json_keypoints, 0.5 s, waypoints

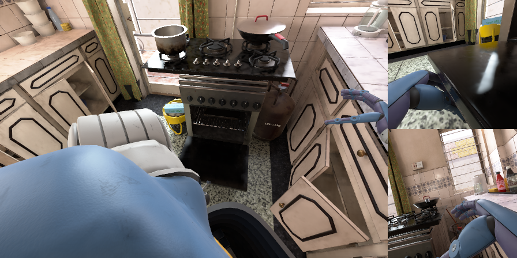R 707 200 923, -15 92 -37, 89 29 35, 116, tips 15 -27 139, 23 111 142, 6 111 142, -11 111 137. L 265 539 141, 44 44 -79, 60 -79 -11, 37, tips 15 -15 144, 22 -67 142, 6 -68 142, -10 -68 137. Camera 68 70 1344, 29 59 -75, 86 -51 -7
{"right": {"points": [726.0, 90.3, 967.9, 646.8, 180.3, 899.6, 768.1, 220.1, 947.3], "thumb": [15.0, -27.0, 138.7], "index": [23.0, 110.7, 142.2], "middle": [6.1, 111.0, 142.1], "ring": [-10.6, 111.5, 137.5]}, "left": {"points": [213.0, 487.1, 235.5, 282.4, 516.9, 138.0, 248.3, 562.1, 144.2], "thumb": [15.0, -15.3, 144.3], "index": [22.2, -66.6, 142.4], "middle": [6.0, -67.9, 141.9], "ring": [-10.3, -68.1, 137.4]}}

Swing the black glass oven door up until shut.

{"right": {"points": [725.6, 90.2, 968.3, 646.5, 180.3, 900.0, 767.7, 220.0, 947.9]}, "left": {"points": [221.0, 495.0, 337.7, 292.4, 526.0, 241.9, 257.8, 571.7, 248.2], "thumb": [15.1, -15.5, 144.8], "index": [22.7, -68.3, 141.9], "middle": [6.0, -67.9, 141.7], "ring": [-10.4, -68.5, 137.5]}}
